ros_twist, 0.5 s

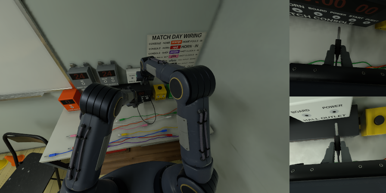R 635 -99 250, 42 6 -90, 0 -100 -7, 13. L 573 -36 95, 42 -19 -89, 0 -98 20, 13. Base. Camera 53 -14 726, 68 -11 -72, -16 -99 0

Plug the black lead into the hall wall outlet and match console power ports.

right_twist: {linear: {x: 0.017, y: 0.001, z: -0.004}, angular: {x: 0.00, y: -0.01, z: 0.02}}
right_gripper: {position: 0.000}
left_twist: {linear: {x: 0.032, y: -0.001, z: -0.067}, angular: {x: 0.00, y: 0.00, z: 0.00}}
left_gripper: {position: 0.000}
cmd_vel: {linear: {x: 0.000, y: 0.000}, angular: {z: 0.000}}
